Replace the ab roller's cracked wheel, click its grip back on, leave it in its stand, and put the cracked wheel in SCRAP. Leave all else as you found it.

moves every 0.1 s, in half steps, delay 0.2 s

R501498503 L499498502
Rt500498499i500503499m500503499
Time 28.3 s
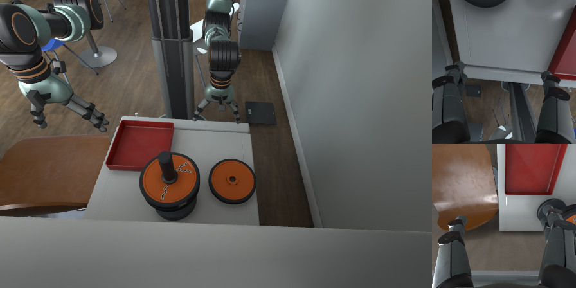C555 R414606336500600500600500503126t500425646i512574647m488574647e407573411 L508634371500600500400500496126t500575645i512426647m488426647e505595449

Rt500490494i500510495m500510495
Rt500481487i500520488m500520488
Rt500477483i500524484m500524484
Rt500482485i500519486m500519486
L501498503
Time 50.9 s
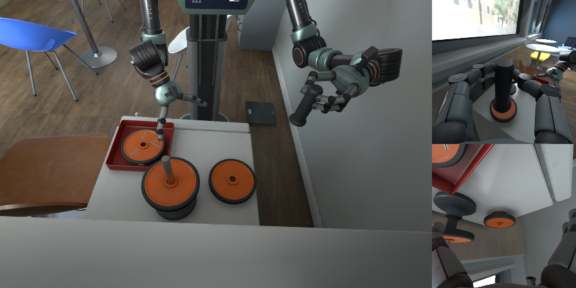C555 R486637366547581464561500580126t500398626i512603628m488601629e446631455 L564577341412506452452500588025t500521645i512479646m488479645e598607439

hold
hold
hold
hold
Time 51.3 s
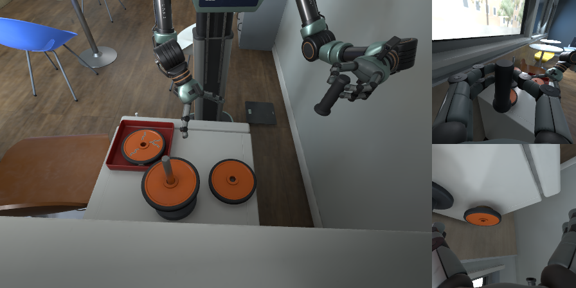C555 R498637369548581466557500582126t500398626i512603628m488601629e454630455 L577576348415507448448500586025t500521645i512479646m488479645e606607447

hold
hold
hold
L494498499
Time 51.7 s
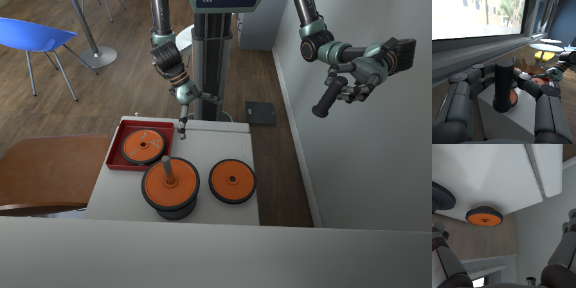C555 R497637369549581467557500582126t500398626i512603628m488601629e454630455 L576577347415507448448500586025t500521645i512479646m488479645e606607447

hold
hold
R506498497
R515502486
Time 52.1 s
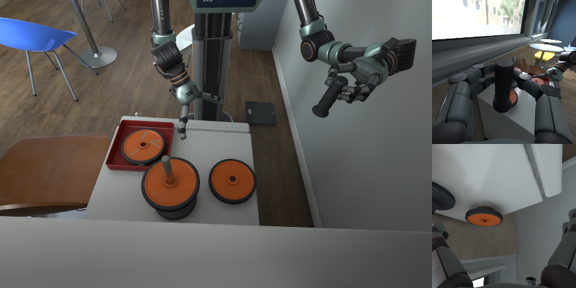C555 R497637369549581467557500582126t500398626i512603628m488601629e455630455 L576577347415507448448500586025t500521645i512479646m488479645e606607447

R529506466500498500500
R543510444500496500500
R555510428500496500500
R556512421500496500500
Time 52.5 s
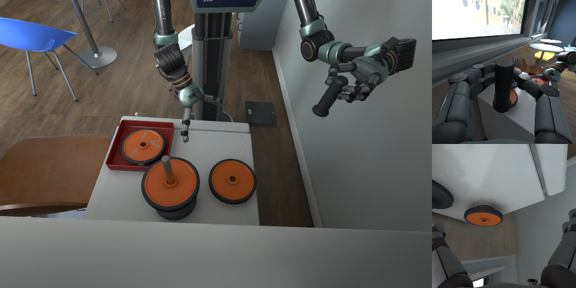C555 R500638365549581467556500583126t500398626i512603628m488601629e459630453 L576577347415507448448500586025t500521645i512479646m488479645e606607447

R555510419
R549510417498496499500
R542508418
R536508417500496500500
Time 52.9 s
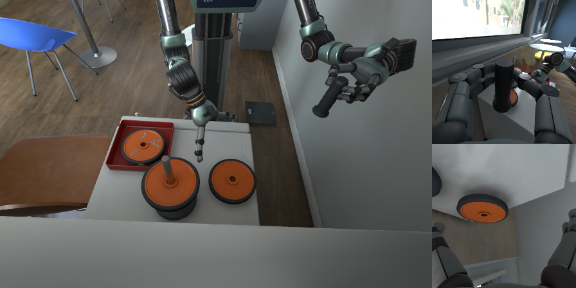C555 R512641349550581469554499584126t500398626i512603628m488601629e469624440 L576577347415507448448500586025t500521645i512479646m488479645e606607447

R526506425 Lt500468485m500528488
R515504437
R507500456497500501500
R501498473
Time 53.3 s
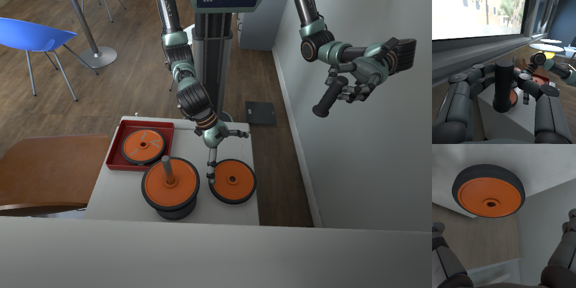C555 R520643332550581471551499586126t500398626i512603628m488601629e473615425 L576577347415507448448500586025t500521645i512479646m488479645e606607447

R498498487
R498498496
hold
hold
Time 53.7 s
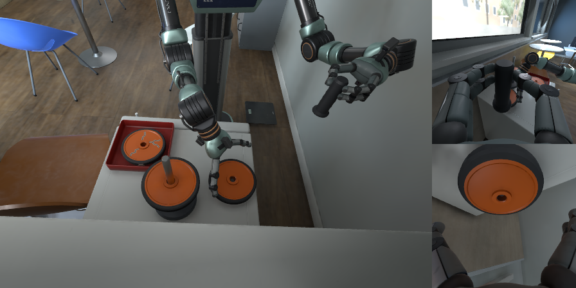C555 R521643325550581470551500586126t500398626i512603628m488601629e473611419 L576577347415507448448500586025t500521645i512479646m488478646e606607447

R499510502
R499526502
R497546501
R496556500
R497554501499500497500
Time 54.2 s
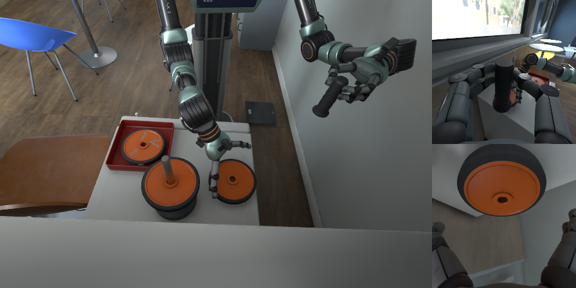C555 R521646325550581470551500586126t500398626i512603628m488601629e473611419 L576577347415507448448500586025t500521645i512479646m488478646e606607447

R497544501t500504504i500495503m500495503
R499530502t500505505i500494504m500494504
R499518502t500505505i500494504m500494504
Rt500503502m500498501
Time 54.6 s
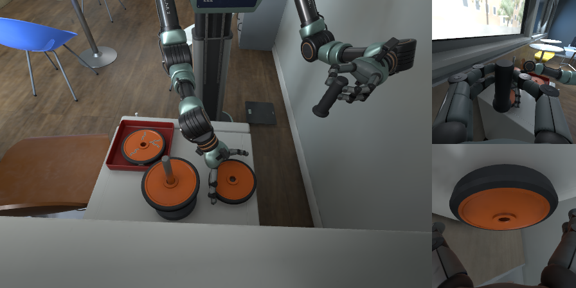C555 R521657324551581470551500586126t500399626i512601629m488600630e471611420 L576577347415507448448500586025t500521645i512479646m488478646e606607447

Rt500508505i500494504m500494504
Rt500503502i500497501m500497501
R498498503t500509508i500490507m500490507
Rt500509507i500489507m500489507
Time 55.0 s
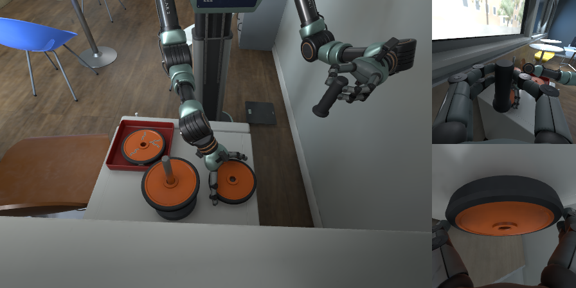C555 R521659324551580470551500586126t500406632i512595634m488594634e471611420 L576577347415507448448500586025t500521645i512479646m488478646e606607447

Rt500511508i500488508m500489508
Rt500507503i500493503m500494503
Rt500522508i500484506m500484506
Rt500536511i500473509m500472509
